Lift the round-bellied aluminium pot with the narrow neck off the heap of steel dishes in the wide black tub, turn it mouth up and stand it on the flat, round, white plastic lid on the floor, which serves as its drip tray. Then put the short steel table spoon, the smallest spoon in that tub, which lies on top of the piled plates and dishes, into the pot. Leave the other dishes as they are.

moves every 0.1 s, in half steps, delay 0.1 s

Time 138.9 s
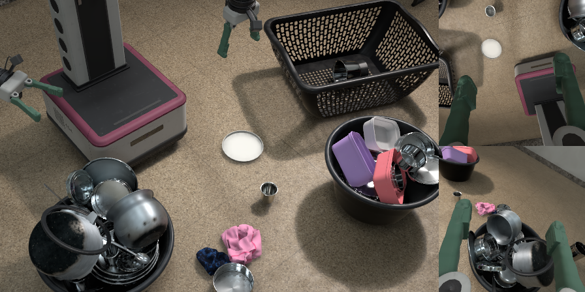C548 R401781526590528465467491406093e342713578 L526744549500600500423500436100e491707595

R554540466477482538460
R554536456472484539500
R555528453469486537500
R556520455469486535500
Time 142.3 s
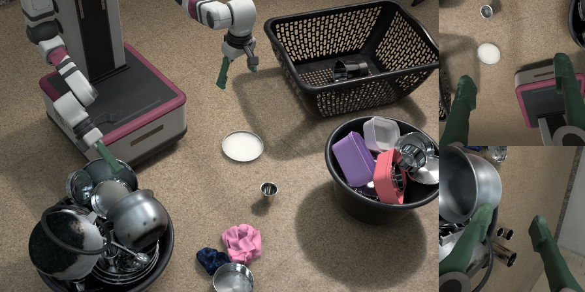C548 R445818499561562450526425439049e388759579 L526774549500600500423500436100e491736596

R500540500e500540500 L500540500e500540500
R500538500e500540500 L500538500e500540500
R500540500e500540500 L500540500e500540500
R500540500e500540500 L500540500e500540500
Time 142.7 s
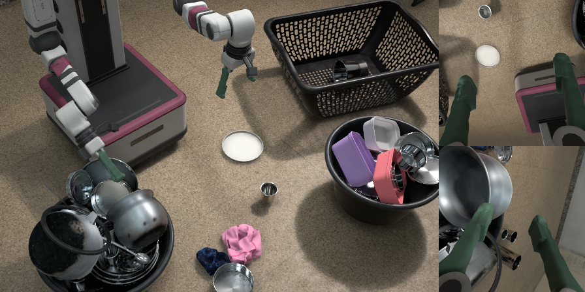C548 R445827500561562450526425439049e388768579 L526783549500600500423500436100e491745596

R500538500e500540502 L500538500e500540500
R500538500e500540502 L500538500e500540500
R500536500e498540502 L500536500e500540500
R500528500e497540505 L500528500e502538498
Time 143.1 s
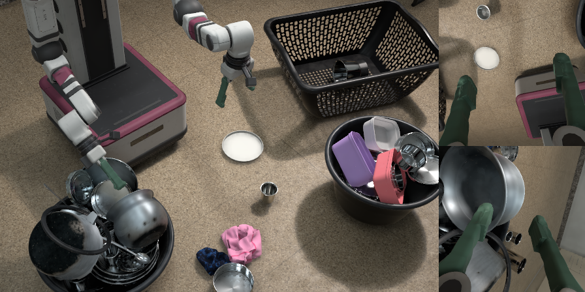C548 R445834499561562450526425439049e388775579 L526790549500600500423500436100e491751596

R500516500e499526504 L500514500e502524498
hold
hold
hold
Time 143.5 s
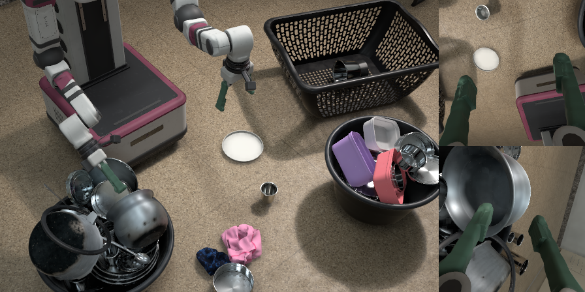C548 R445837499561562450526425439049e388781579 L526793549500600500423500436100e491756595

hold
hold
R503506497500500500478
R510514492 L500502500
R517524486498500498500
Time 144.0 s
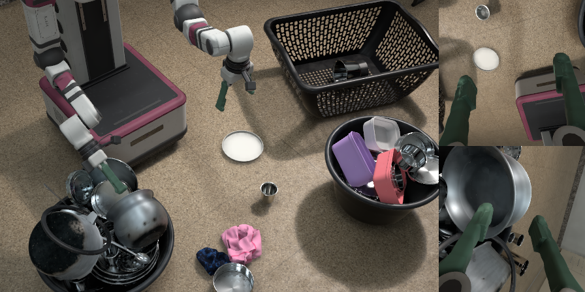C548 R445838499561562450526425439049e388781579 L526793549500600500423500436100e491756595

R521530481
R521526481
R517520484500500500467
R510514490
